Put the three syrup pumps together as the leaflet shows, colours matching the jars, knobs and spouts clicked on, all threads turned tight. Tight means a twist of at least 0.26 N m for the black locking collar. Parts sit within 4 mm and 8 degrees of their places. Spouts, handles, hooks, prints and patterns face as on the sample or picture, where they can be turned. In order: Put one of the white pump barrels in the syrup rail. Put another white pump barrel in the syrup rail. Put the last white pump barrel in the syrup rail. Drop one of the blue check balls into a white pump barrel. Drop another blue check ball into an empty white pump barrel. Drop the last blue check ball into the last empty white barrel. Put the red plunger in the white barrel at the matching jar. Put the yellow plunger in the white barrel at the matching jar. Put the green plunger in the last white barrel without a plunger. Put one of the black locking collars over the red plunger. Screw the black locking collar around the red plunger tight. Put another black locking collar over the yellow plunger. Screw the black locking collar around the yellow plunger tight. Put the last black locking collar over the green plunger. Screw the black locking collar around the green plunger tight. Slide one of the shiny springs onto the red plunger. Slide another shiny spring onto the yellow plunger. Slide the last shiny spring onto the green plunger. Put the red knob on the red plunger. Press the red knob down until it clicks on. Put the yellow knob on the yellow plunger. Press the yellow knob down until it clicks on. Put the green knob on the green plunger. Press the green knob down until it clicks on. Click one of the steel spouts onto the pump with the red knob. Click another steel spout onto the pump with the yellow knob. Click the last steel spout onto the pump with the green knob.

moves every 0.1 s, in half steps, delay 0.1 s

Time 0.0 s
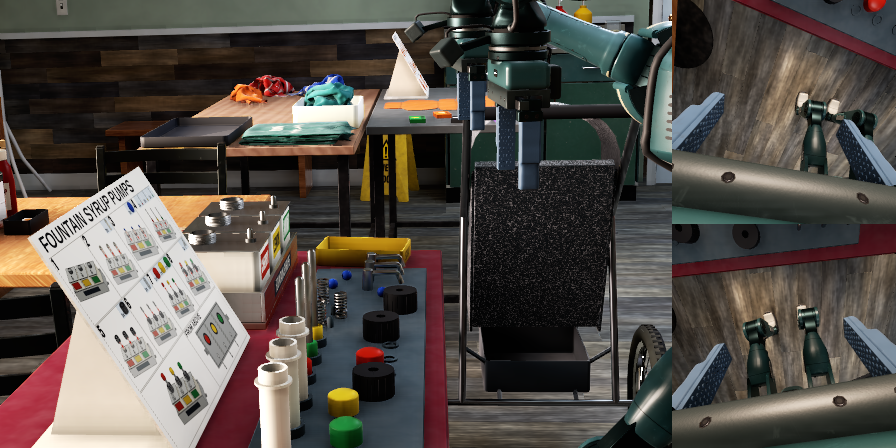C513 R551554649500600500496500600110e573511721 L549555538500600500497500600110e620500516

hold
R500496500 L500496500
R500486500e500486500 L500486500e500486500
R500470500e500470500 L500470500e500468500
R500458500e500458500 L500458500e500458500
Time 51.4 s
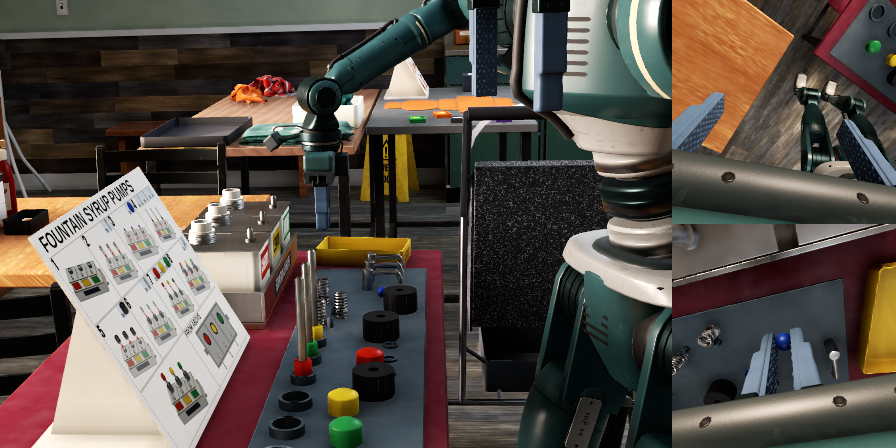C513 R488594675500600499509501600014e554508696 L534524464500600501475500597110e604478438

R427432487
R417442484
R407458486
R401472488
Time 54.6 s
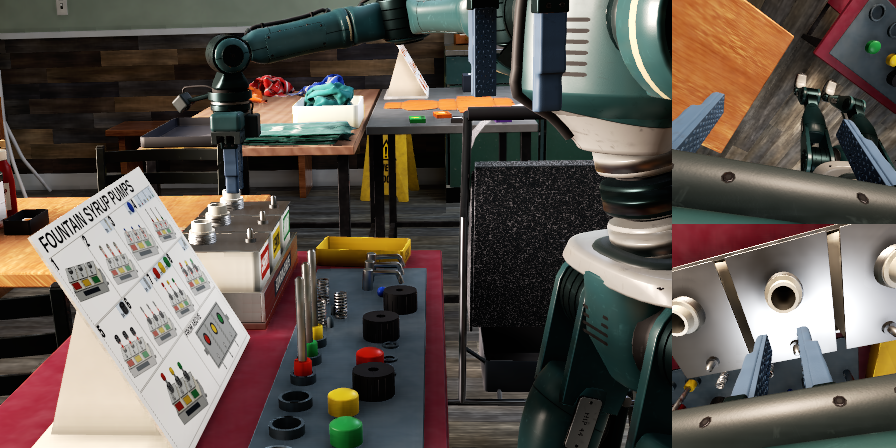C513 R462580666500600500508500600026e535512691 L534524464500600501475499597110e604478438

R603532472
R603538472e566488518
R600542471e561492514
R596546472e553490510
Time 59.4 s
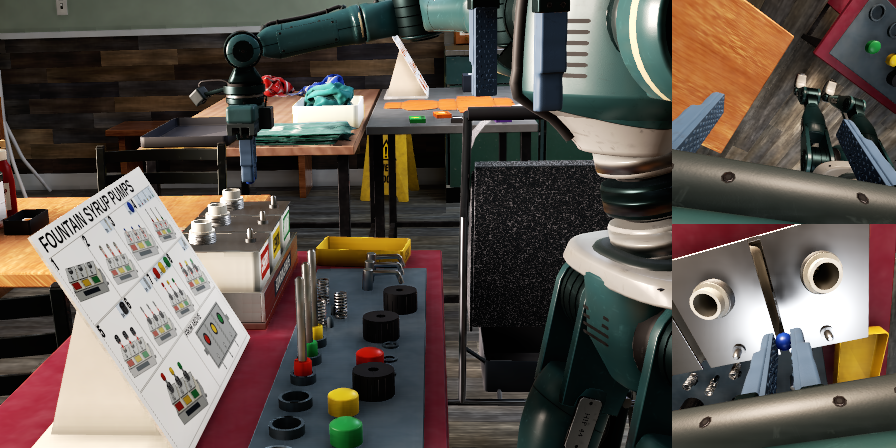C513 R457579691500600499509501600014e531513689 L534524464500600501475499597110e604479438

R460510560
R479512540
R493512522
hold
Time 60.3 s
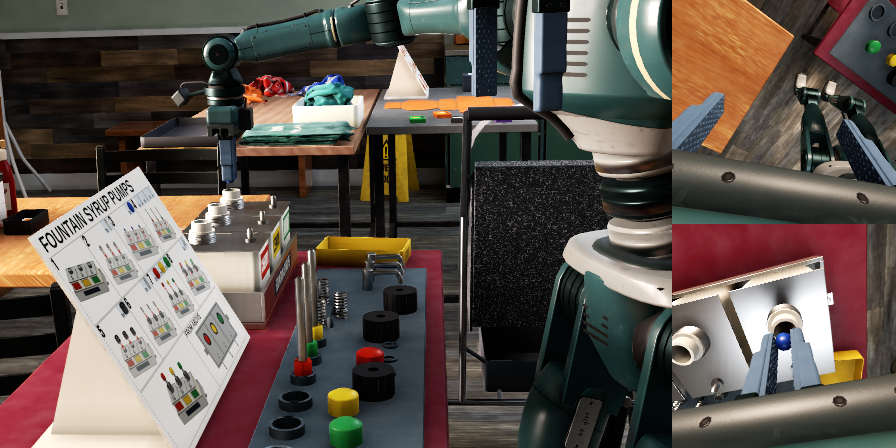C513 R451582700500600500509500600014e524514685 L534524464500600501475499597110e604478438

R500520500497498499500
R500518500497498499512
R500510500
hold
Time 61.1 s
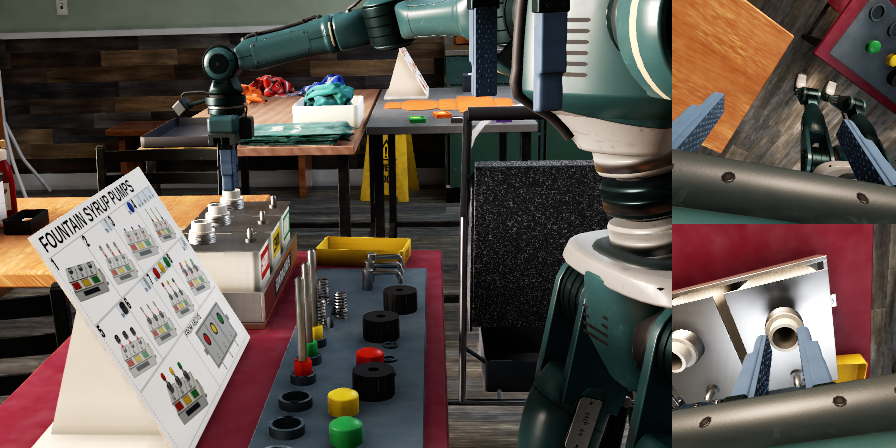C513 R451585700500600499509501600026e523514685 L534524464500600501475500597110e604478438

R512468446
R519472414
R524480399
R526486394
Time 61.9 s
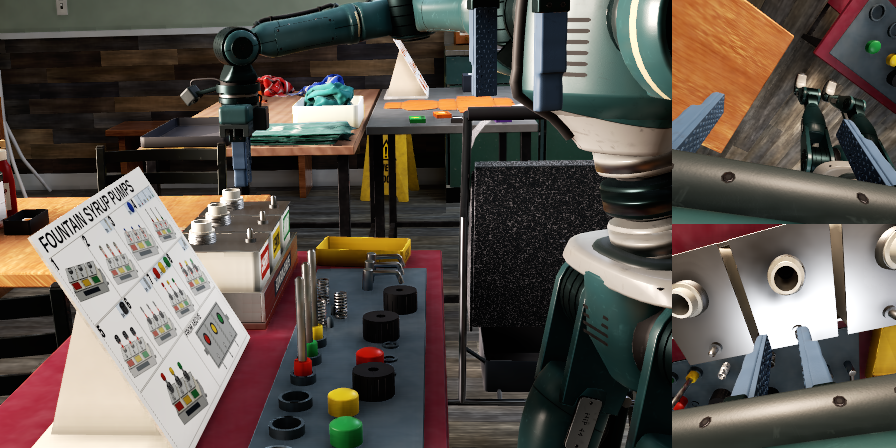C513 R462577660500600500508500600026e531512689 L534524464500600500475500597110e604478438

R526502392
R526504394e470498488
R524504395
R524502393
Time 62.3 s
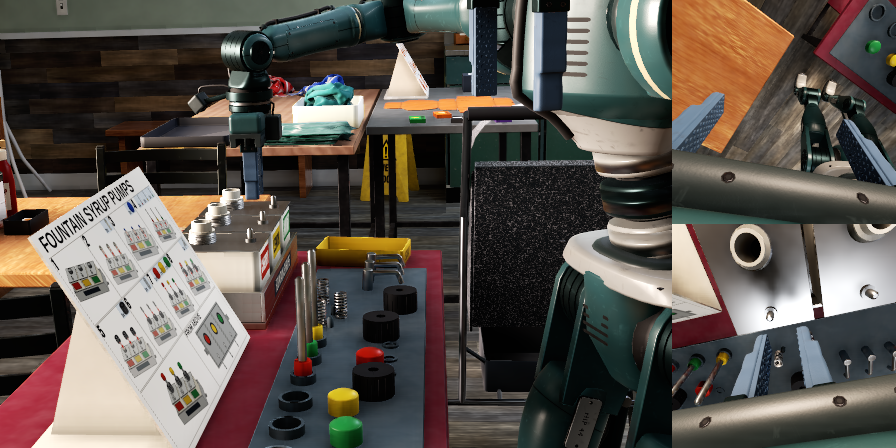C513 R468578636500600500508500600026e524513686 L534524464500600500475500597110e604478438

R526506392
R526506394
R524506395
R524504393e440506450
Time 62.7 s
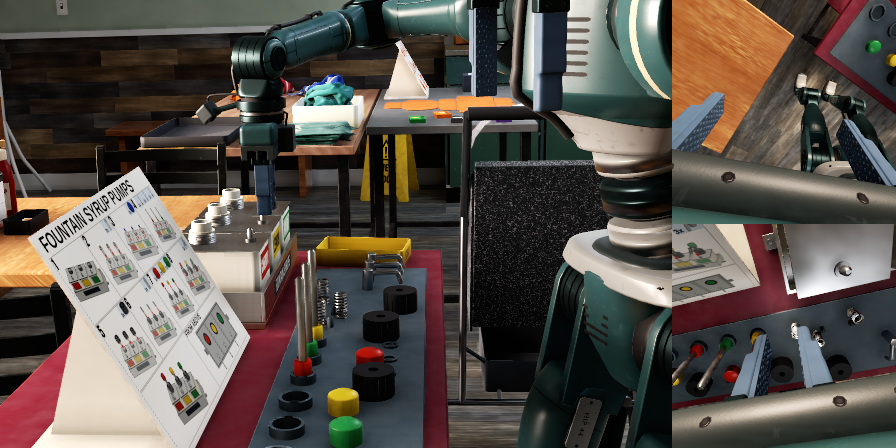C513 R474579613500600500508500600026e513515677 L534524464500600500475500597110e604478438

R524506393e436502438
R524506393
R526506394
R526506394
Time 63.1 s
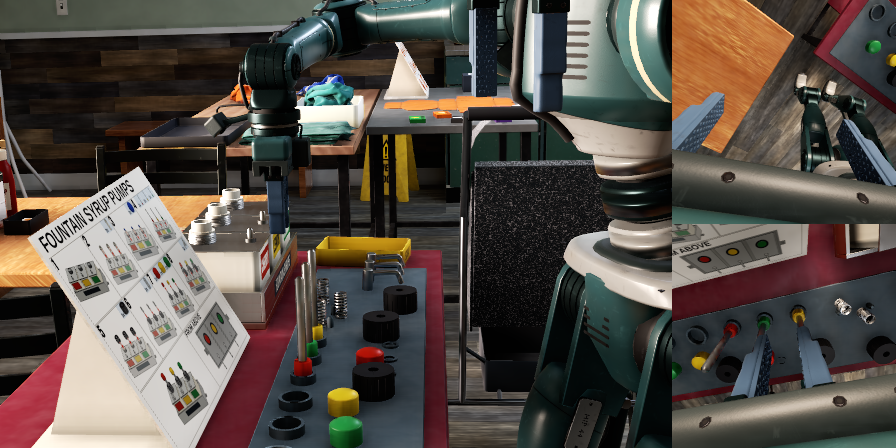C513 R480580589500600500508500600026e499517662 L534524464500600500475500597110e604479438

R524506395
R523508402
R519508425
R511506451
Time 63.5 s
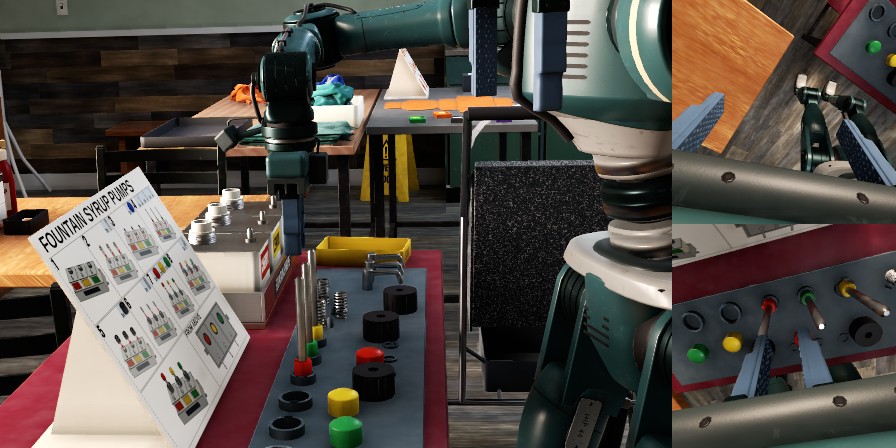C513 R485582569500600500508500600026e490520644 L534524464500600500475500597110e604479438

R505504474
hold
hold
hold
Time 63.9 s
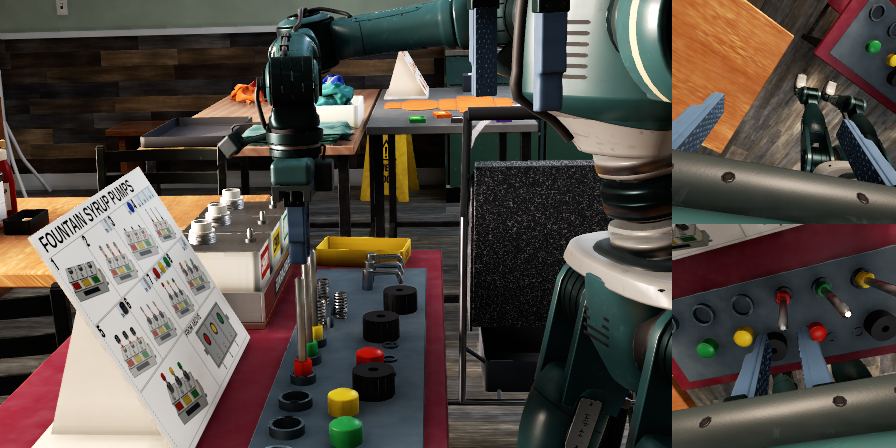C513 R486582566500600500508500600026e489521641 L534524464500600501475500597110e604479438

R498512501
R496526501501500502500
R496536501e501508497
R497542499
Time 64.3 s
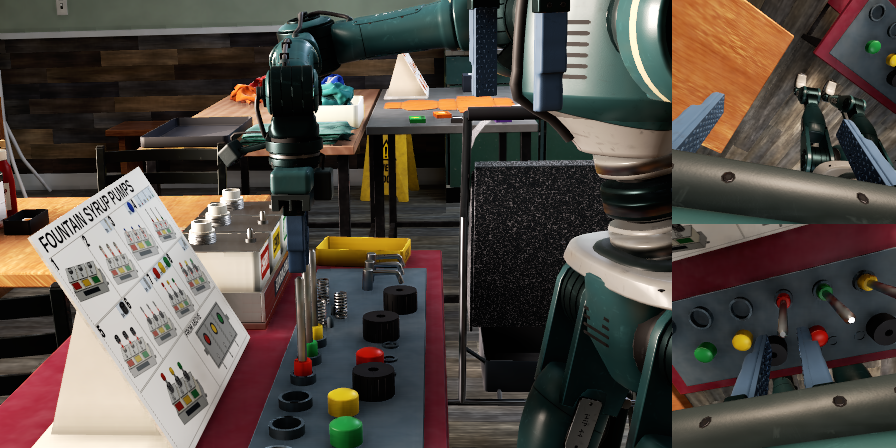C513 R486587566500600500509500600026e490522640 L534524464500600501475499597110e604478438

R499546498
R500546500
R500538500
R500528500500500500474
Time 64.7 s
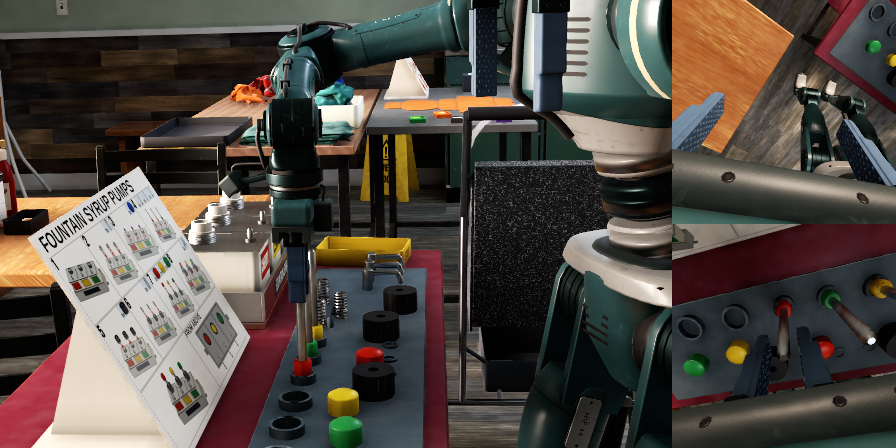C513 R485597566500600500509500600026e490527639 L534524464500600501475499597110e604478438

R500516500
hold
hold
hold
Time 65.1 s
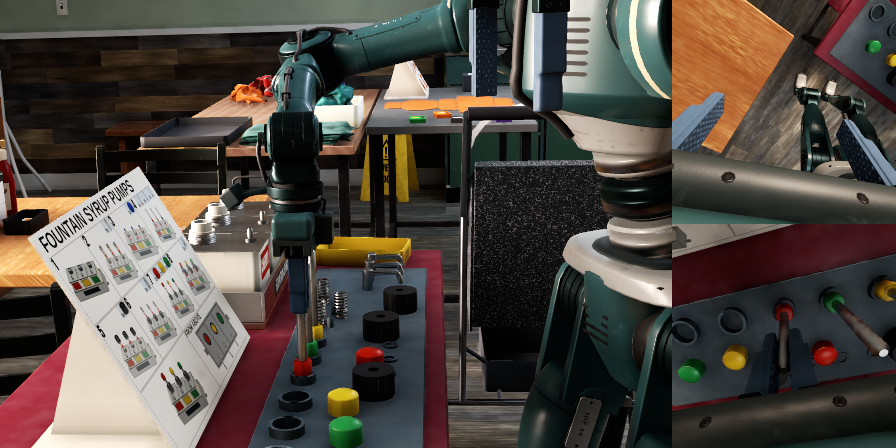C513 R486599566500600500508500600010e491528639 L534524464500600501475499597110e604478438

hold
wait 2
R500484500
R499466503500502500500
R492446518500504500500
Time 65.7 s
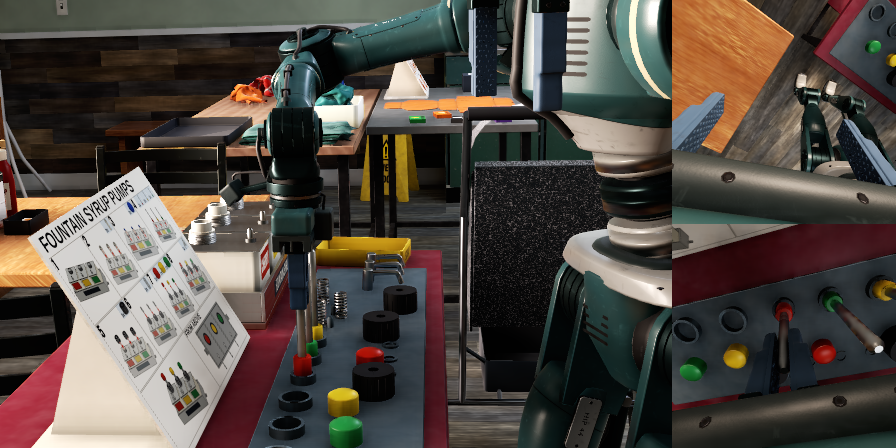C513 R485595566499600500509500600010e490526640 L534524464500600501475499597110e604478438

R483432534500506500500
R473428553500506500500e512458549
R466432568500508500500e520458559
R461438577500508500500e527460565
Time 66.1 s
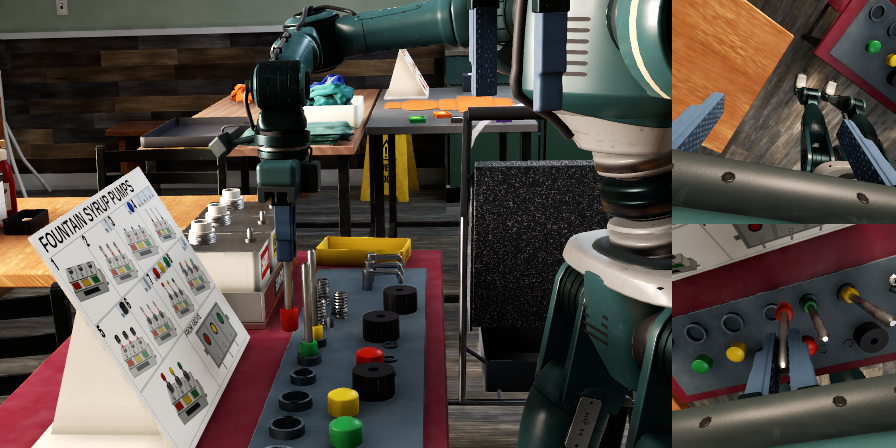C513 R480580577499600500514500599010e493518651 L534524464500600501475499597110e604478438

R458442582500508500500
R459446584502508499500
R457450585502508499500
R456456587500508500500
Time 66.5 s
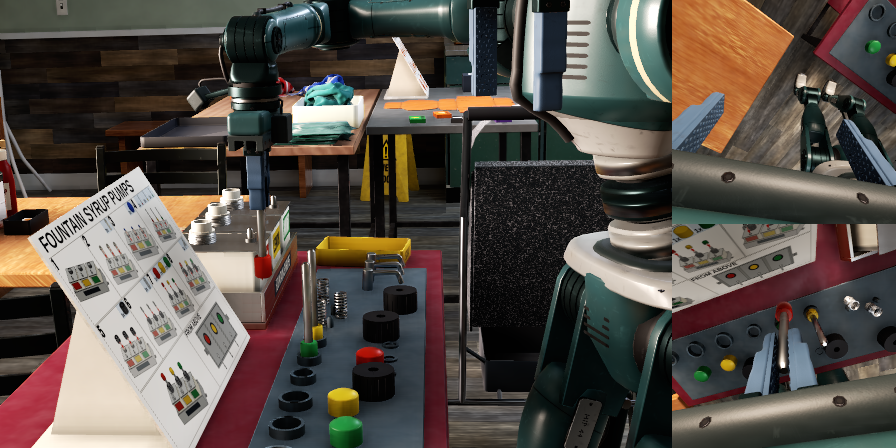C513 R470568595499600500520500598010e500512664 L534524464500600501475499597110e604479438

R454462588500508500500
R455464590500508500500
R455468592502510499500e531482531
R454474592503510501500
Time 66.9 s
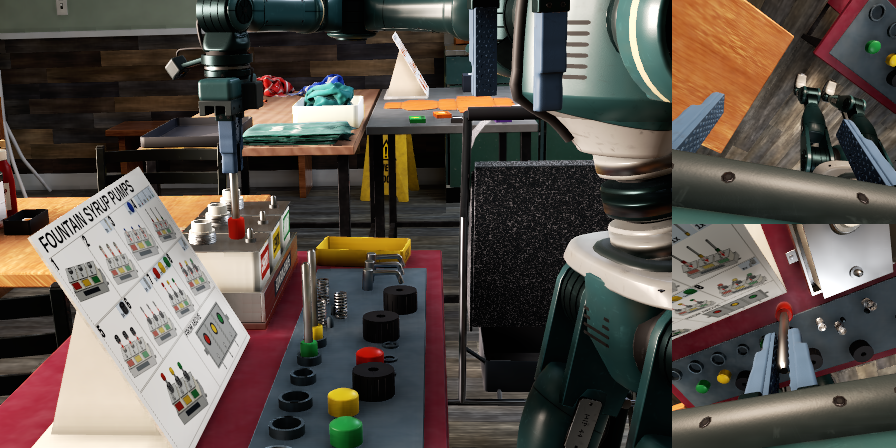C513 R460560615500600500527500596010e508509673 L534524464500600501475499597110e604479438

R452480593501508502500
R452488593500508500500
R454494588500508500500
R465502567
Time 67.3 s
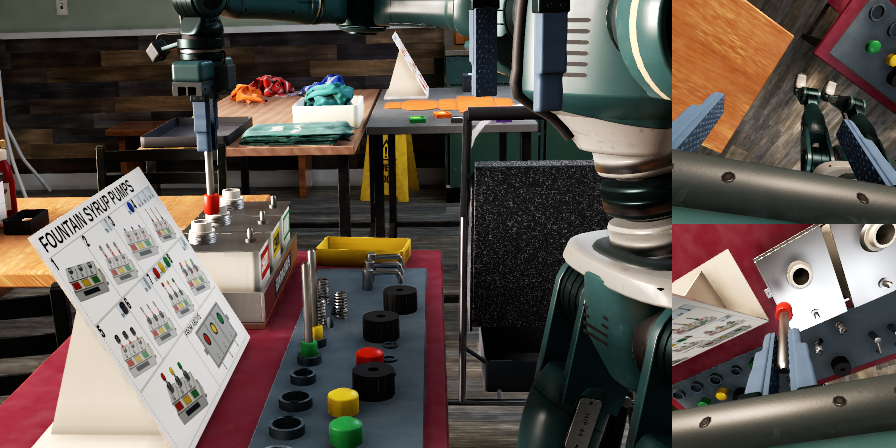C513 R449557635500600499533501595010e511509676 L534524464500600501475499597110e604479438

R478506543503504501500
R491506521
hold
hold
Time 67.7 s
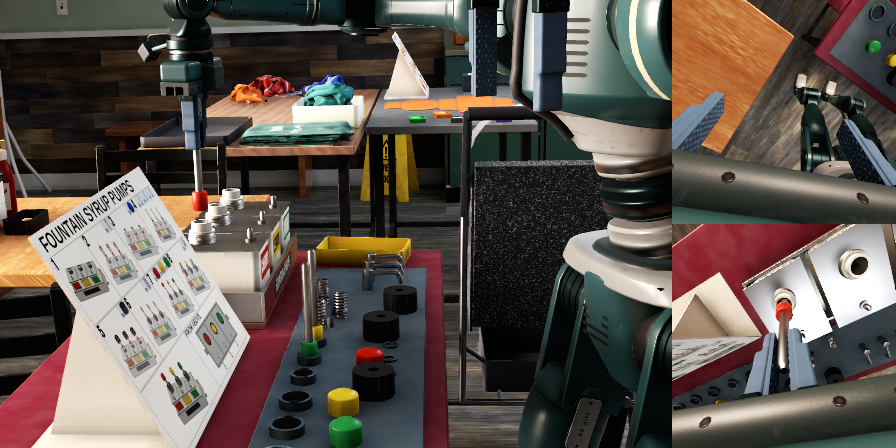C513 R446558640500600501534500594010e512509677 L534524464500600501475499597110e604478438

hold
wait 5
R499510498
R499522498
R499528498
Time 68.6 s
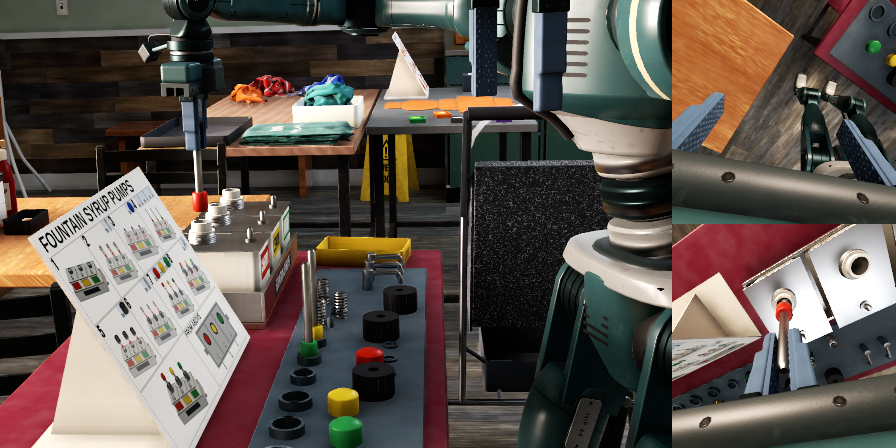C513 R446560640500600500534500594010e512510677 L534524464500600501475499597110e604478438

R502526499
R502522499
R500520500
R500516500
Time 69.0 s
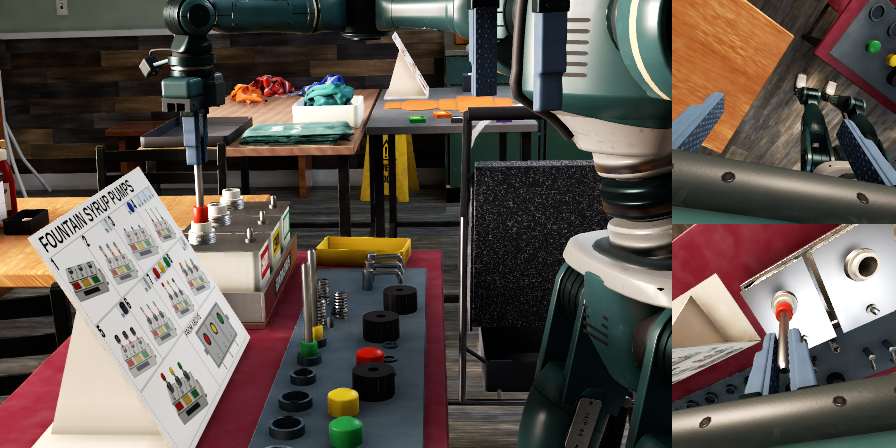C513 R446564640499600501534500594010e512511677 L534524464500600501475499597110e604478438

hold
hold
hold
R500522500
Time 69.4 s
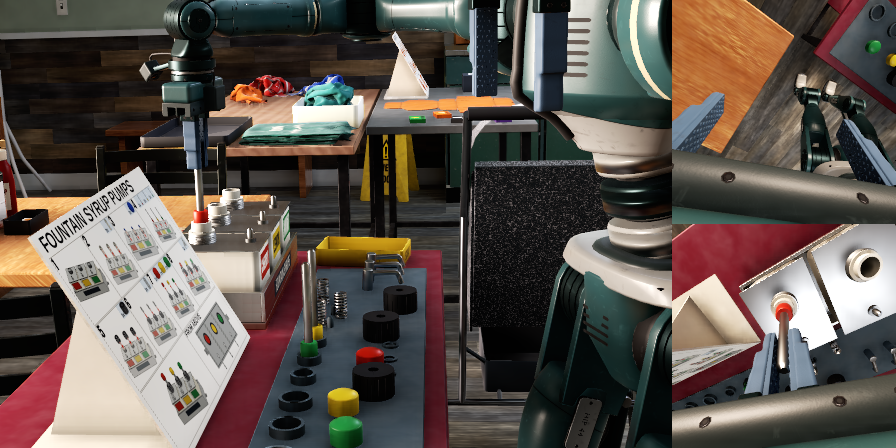C513 R446565640499600501534500594010e512511677 L534524464500600501475499597110e604478438

R500542500
R500562500
R500572500e497512497
R500566500
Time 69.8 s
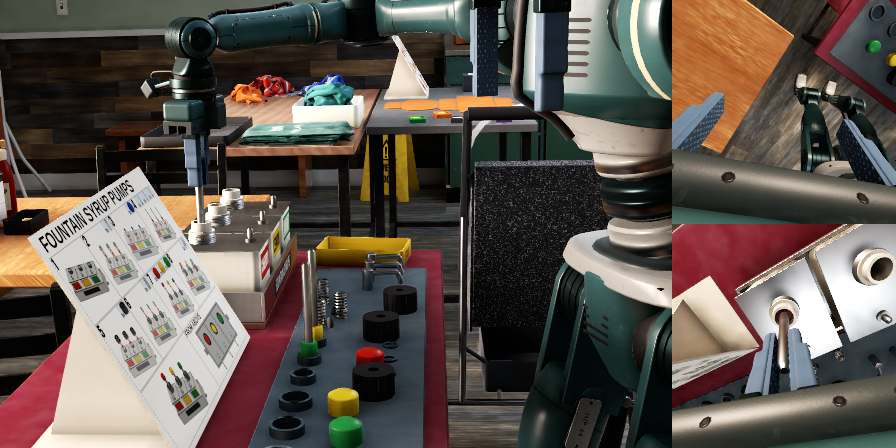C513 R446576640499600501534500594010e511514676 L534524464500600501475499597110e604478438

R500552500
R500540500
R500530500
hold
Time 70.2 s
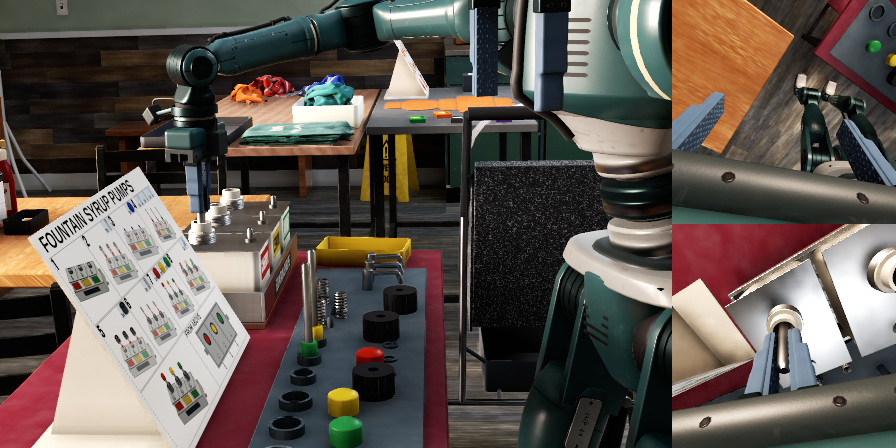C513 R446583640499600500534500594010e511516676 L534524464500600501475499597110e604478438

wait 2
R500506500
R500502500497500499539
hold
R502500499
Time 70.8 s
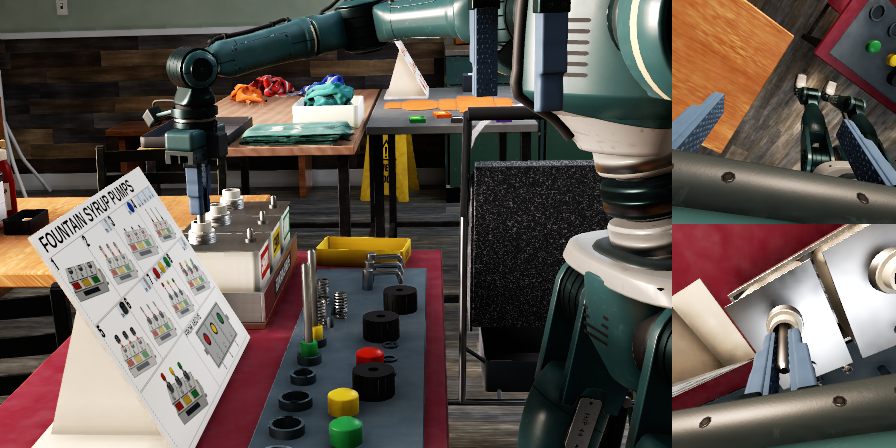C513 R446583640500600500534500594015e511516676 L534524464500600501475499597110e604479438

hold
hold
hold
hold
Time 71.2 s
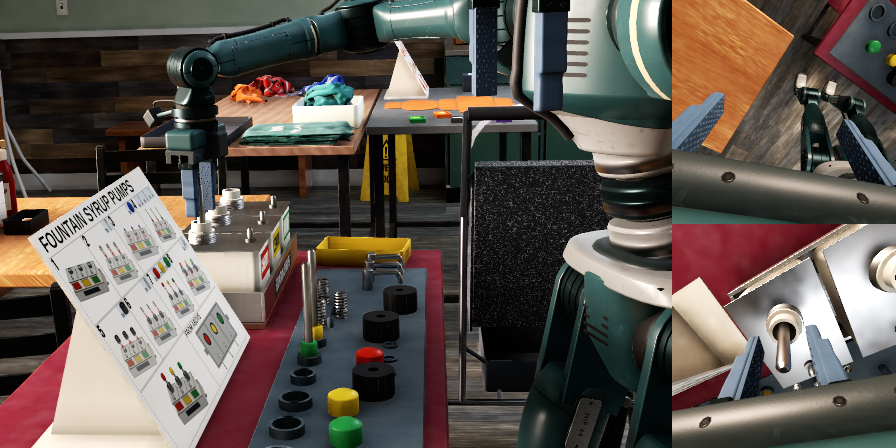C513 R446583640500600499534501594049e511516676 L534524464500600501475499597110e604478438

hold
R500504500
R500518500
R500532500
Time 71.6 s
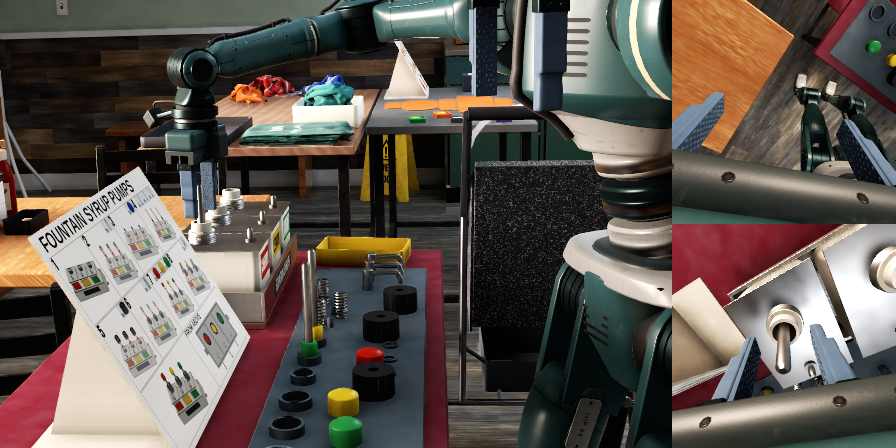C513 R446584640500600499534501594049e511516676 L534524464500600501475499597110e604478438

R500538500500498500500
R500536500500498500482
R500524500
R500508500500502500500
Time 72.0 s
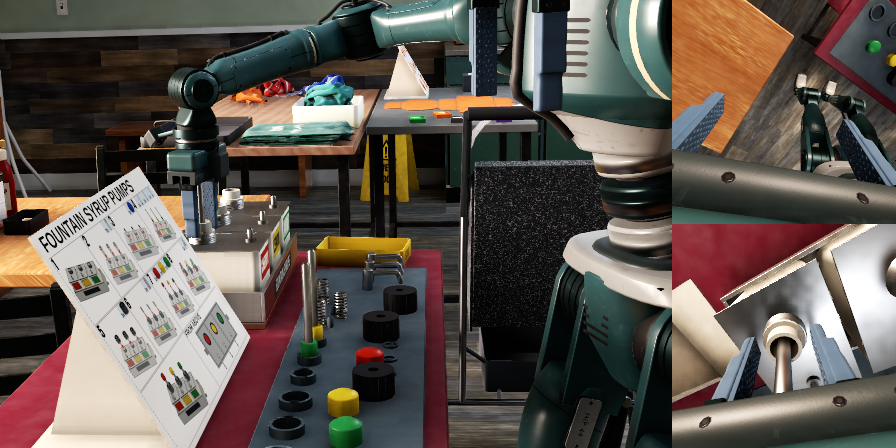C513 R446592640500600500534500594041e510518675 L534524464500600501475499597110e604478438

hold
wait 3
R499500498500498500513
R499500498500490500500
R499500498500450500500
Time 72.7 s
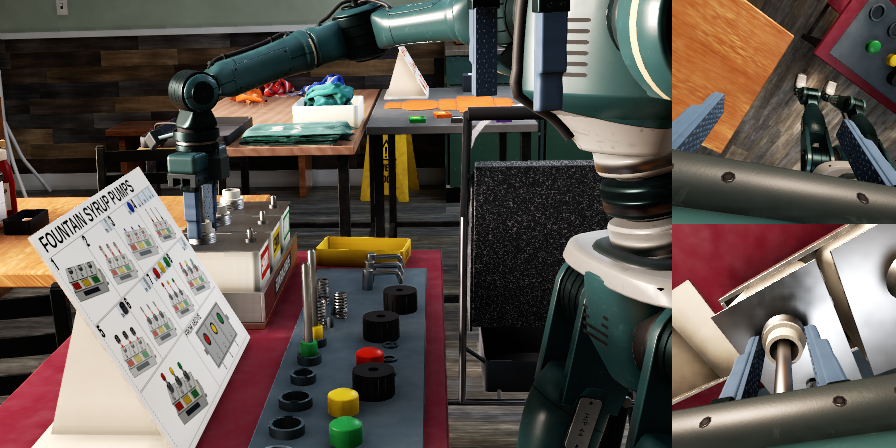C513 R446592640500600500534500594041e510518675 L534524464500600501475499597110e604478438

R499500498500404500500
R501500497500382500500e497494499
R501500497500378500500
R500500500500382500500
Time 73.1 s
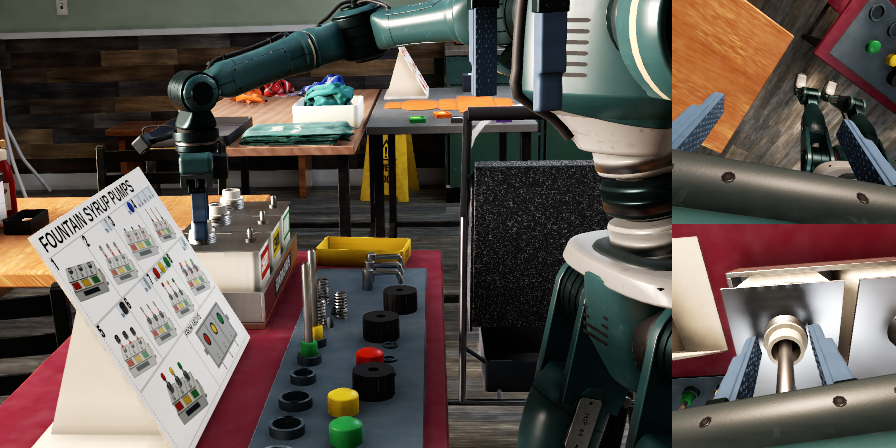C513 R446592639500600500471500596053e510518675 L534524464500600501475499597110e604479438

R501500502500386500500
R499500503500400500500
R500500500500418500478
R500500500500452500500
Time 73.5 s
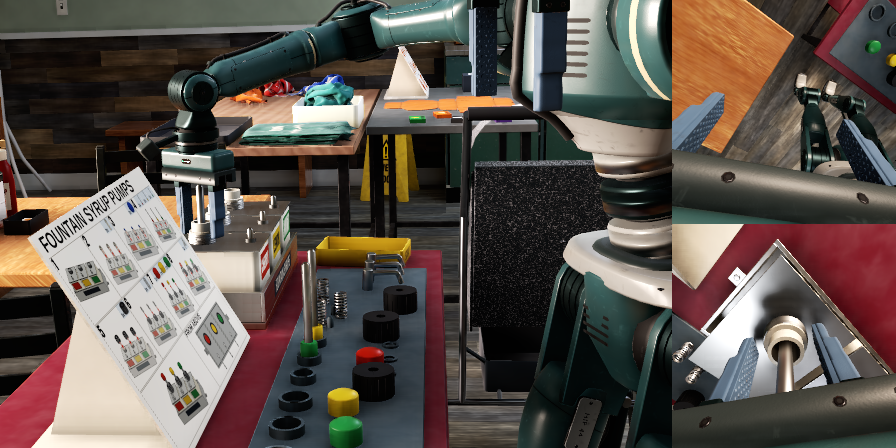C513 R446592640500600500412501547053e510519675 L534524464500600501475499597110e604479438

R500500500
hold
hold
hold
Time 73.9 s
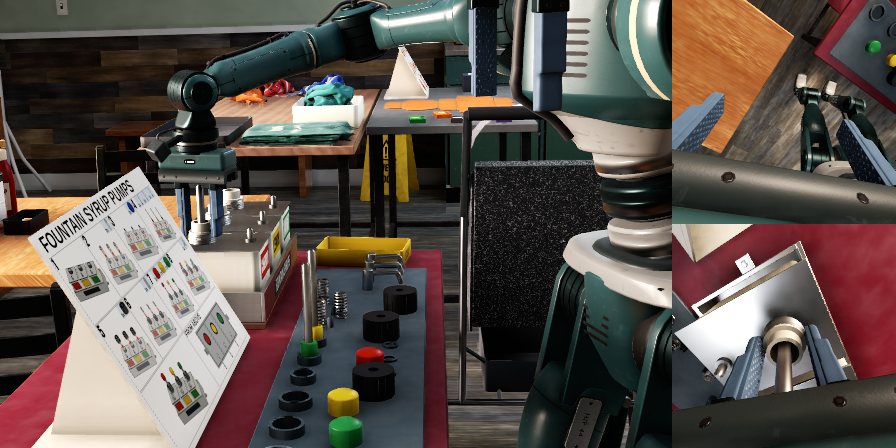C513 R446592640500600500406500534040e510519675 L534524464500600501475500597110e604479438

hold
R502500499500500500510
R502500499500500500507
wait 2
R498490501e497490499
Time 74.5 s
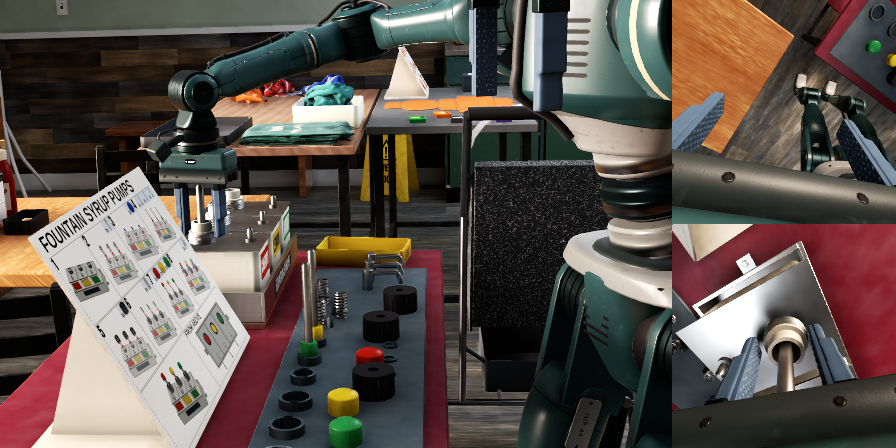C513 R446592640500600500406500534047e510519675 L534524464500600501475499597110e604479438

R500472500
R500444500
R500416500
R505402496500506500500
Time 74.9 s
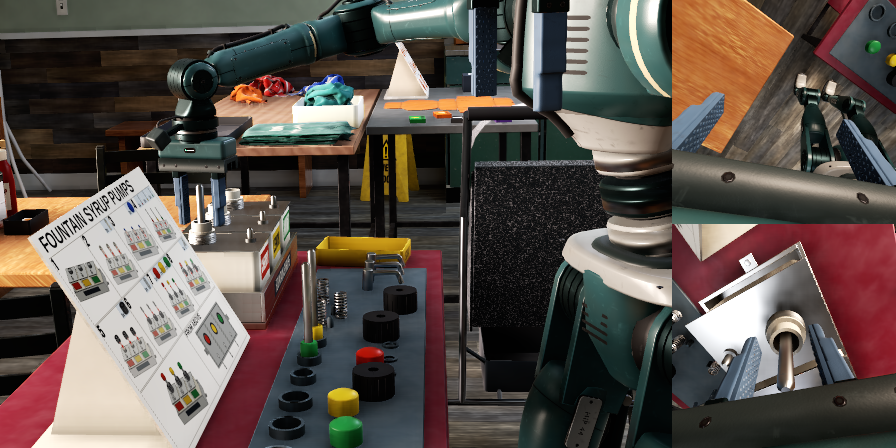C513 R446583640500600500406500534047e511515676 L534524464500600501475499597110e604478438

R514404486500516500500
R531434469500526500477
R552478451499534498500
R564510437499536498500e510498509
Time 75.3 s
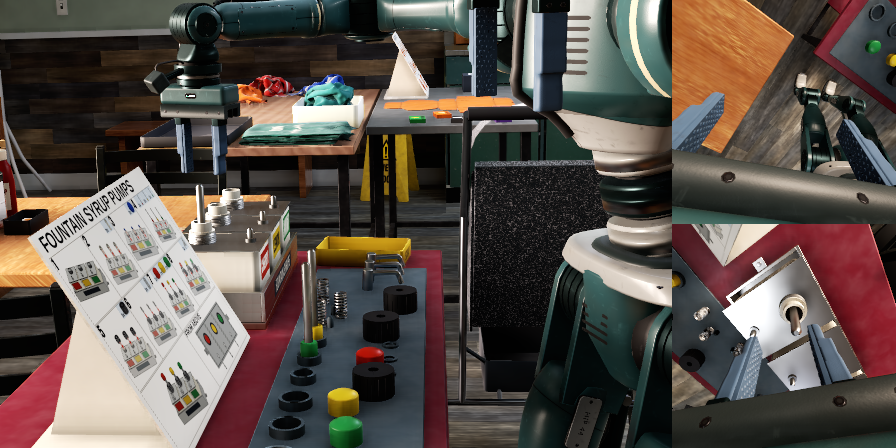C513 R451566635499600500412500547037e514511678 L534524464500600501475499597110e604478438

R568524432500538500500e507500506
R568528432500538500500e500502500
R567532434499538498500
R567534434499538498500
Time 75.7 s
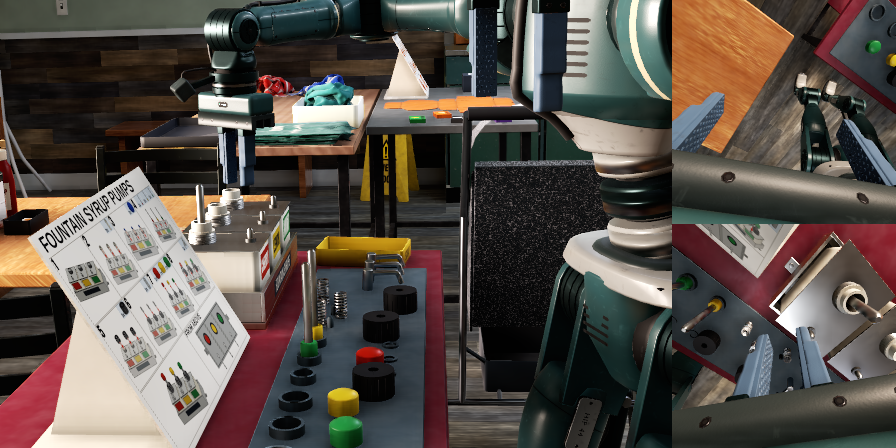C513 R466571621499600500429499570024e514512679 L534524464500600500475500597110e604478438

R566534432499538498500
R566532432499538498500
R565532435498538501500
R554530445498532501500
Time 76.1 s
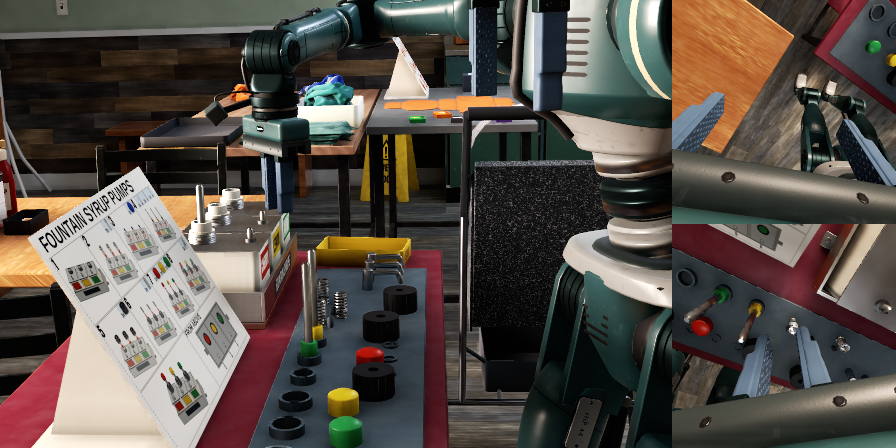C513 R482578606500600500452500587024e510515675 L534524464500600500475500597110e604478438

R539524462499524498500
R522516479499514498500
R508506493500506500500
hold
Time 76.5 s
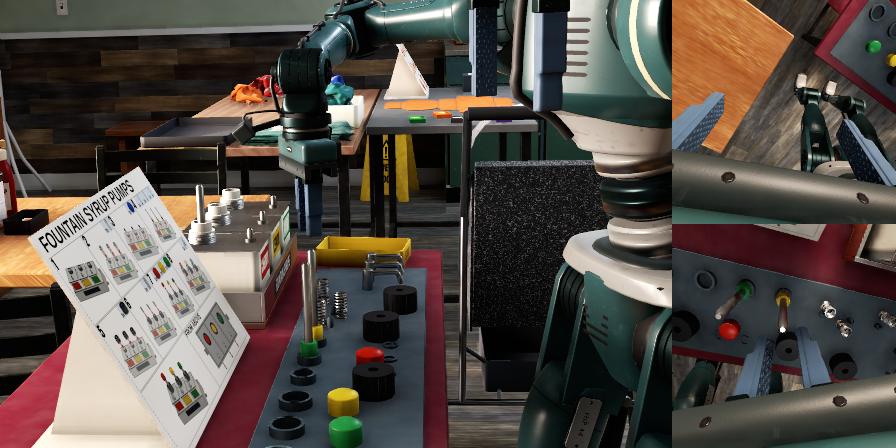C513 R489583599500600500466500594024e507518672 L534524464500600501475499597110e604478438

hold
hold
hold
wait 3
R498512501
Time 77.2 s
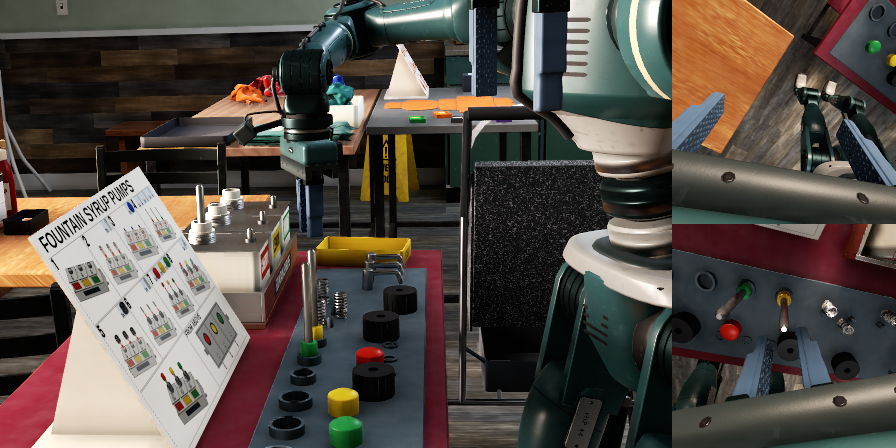C513 R489582599500600500466500594024e507517672 L534524464500600501475499597110e604478438

R498526501
R500538500
R500544500
R500546500
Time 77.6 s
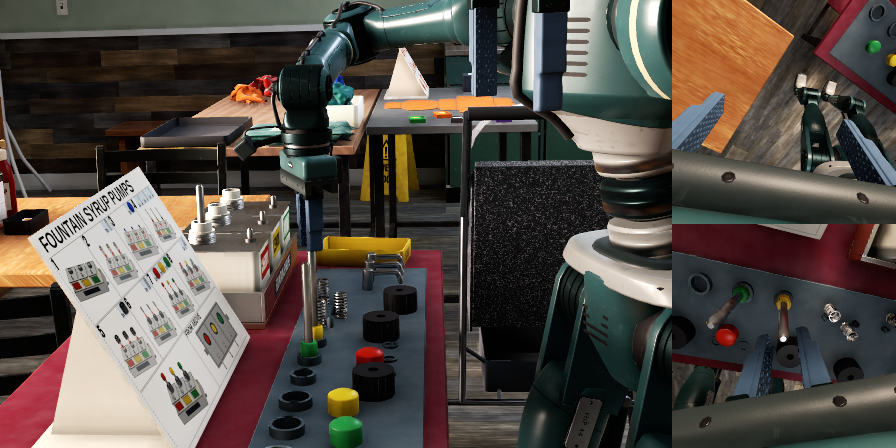C513 R489590599500600500466500594024e507520671 L534524464500600501475499597110e604478438

R500544500e495510493
R500538500500498500500
R497528499500498500476
R502516499500500500500
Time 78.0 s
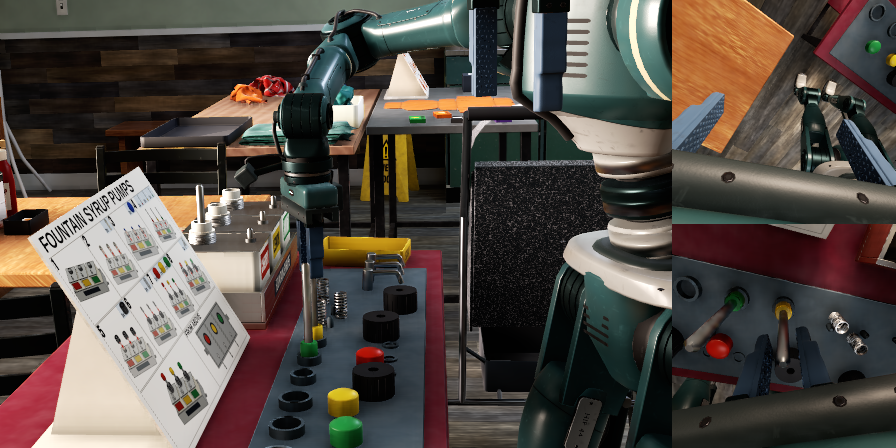C513 R489598599500600500465500594024e506523669 L534524464500600501475499597110e604479438

hold
hold
hold
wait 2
R500484500
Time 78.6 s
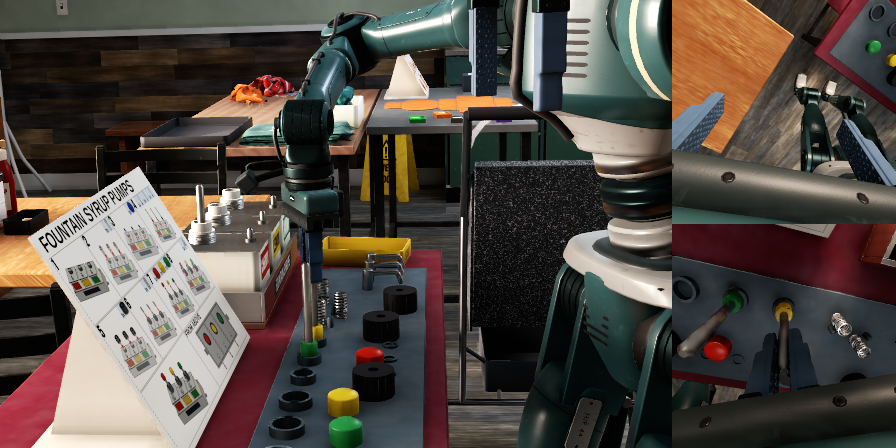C513 R489599599500600500465500594011e506523669 L534524464500600501475499597110e604479438

R499466503500502500500
R497442514500504500500
R497424531500506500500
R493418550500508500500
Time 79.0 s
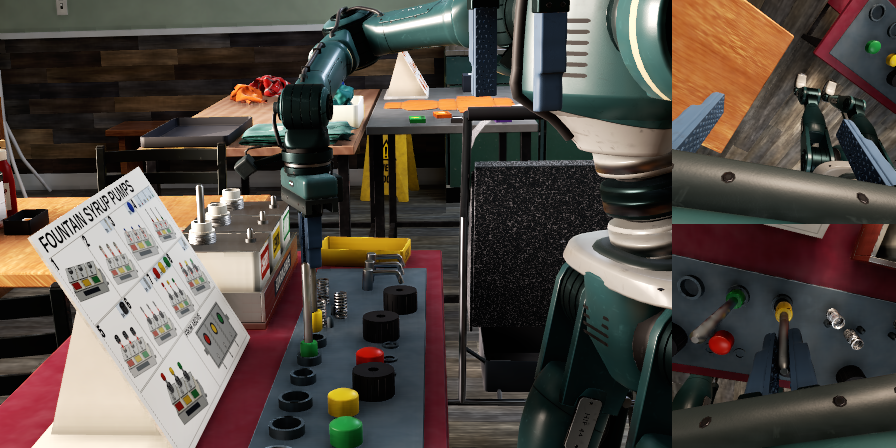C513 R488590601500600500467500594011e509518674 L534524464500600501475499597110e604479438

R483420564500508500500
R474426572500508500500
R467434577500508500500
R460442581500508500500
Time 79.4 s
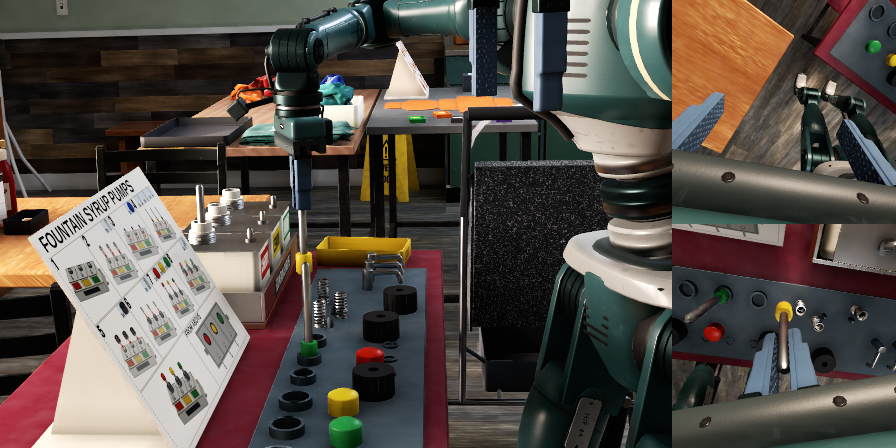C513 R484572616500600500473500596011e521512683 L534524464500600501475499597110e604479438

R456448583502508499500
R453454584502508499500
R447460586500508500500
R443468588500510500500
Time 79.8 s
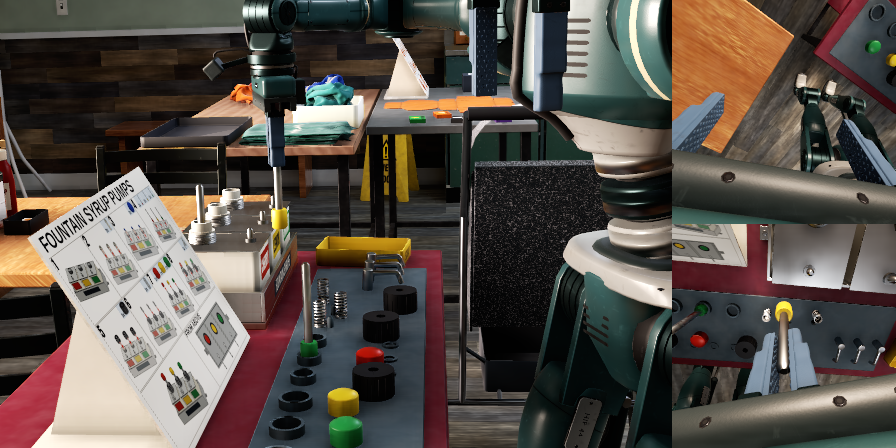C513 R474561634500600500479500598011e527510687 L534524464500600501475499597110e604479438

R443474588503510501500
R441482588503508501500e495492498
R439490589501508502500e488492492
R439500587501508502500e481498488
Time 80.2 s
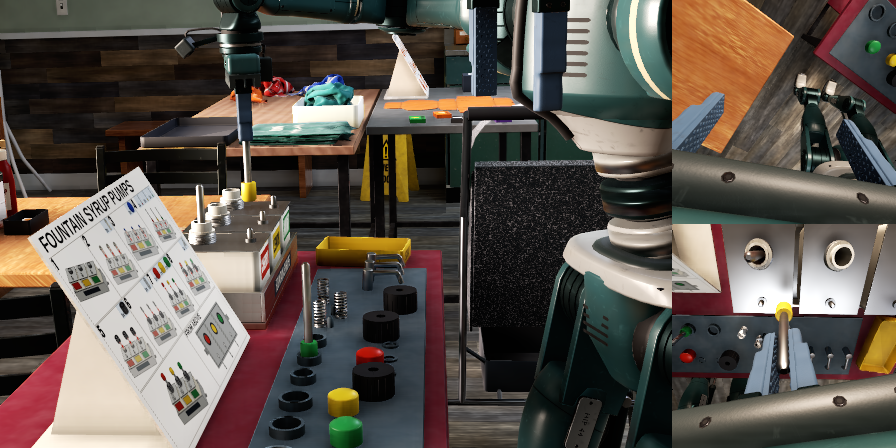C513 R460556653501600500486501599011e527509687 L534524464500600501475499597110e604478438

R444508583503508501500e475502486
R457512563502506499500e478500487
R474514540e486500490
R487512518501502502500e493502494
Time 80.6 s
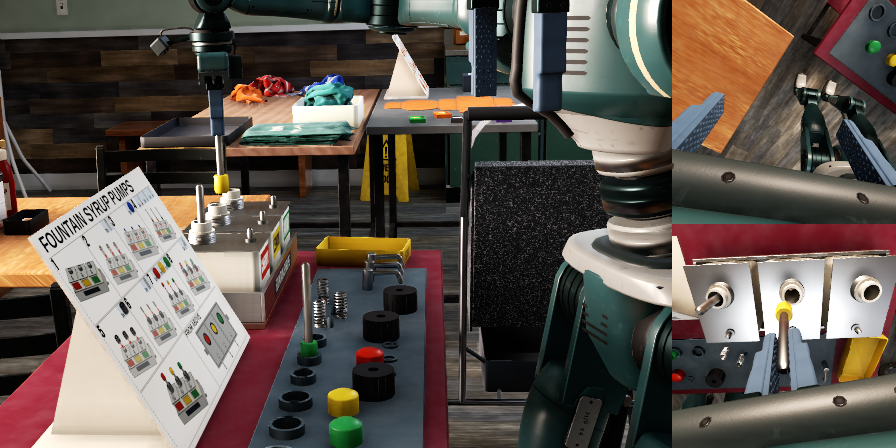C513 R449558669501600499491501600011e522509684 L534524464500600500475500597110e604478438

hold
hold
R500498500
R500500500
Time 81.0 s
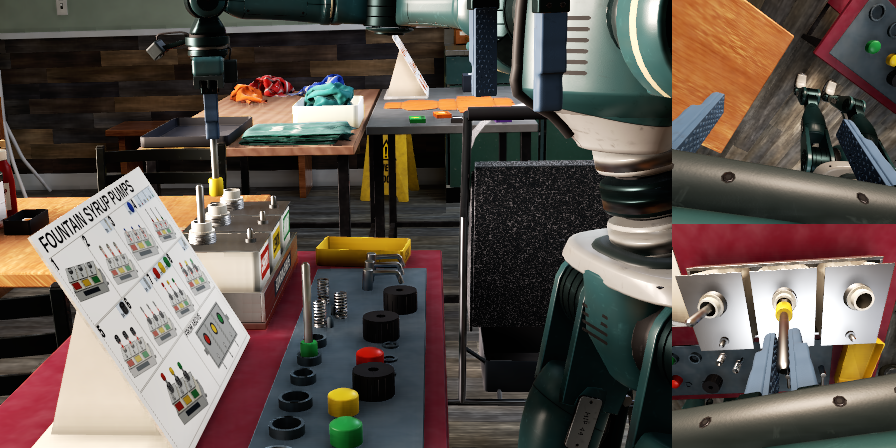C513 R448559670500600500491500600011e522510684 L534524464500600501475499597110e604478438

R500510500
R500522500503500501500
R500526500
R502524499
